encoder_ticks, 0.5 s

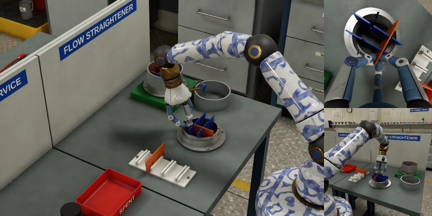R joints 21 50 29 70 -21 87 -83, 546 -55 62, -35 1 -94, 0 100 1, 9, tips 0 -14 146, 9 7 146, -9 7 145. Torso joints 522. Base. Camera -150 1244 1185, 42 -69 -58, -85 -52 0
2293,2613,2376,2839,1815,3034,1104,9,0,-14,146,9,7,146,-9,7,145,522,0,0,2048

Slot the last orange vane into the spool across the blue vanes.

2282,2583,2373,2813,1863,3075,1188,15,0,-16,146,13,8,146,-13,8,146,522,0,0,2048
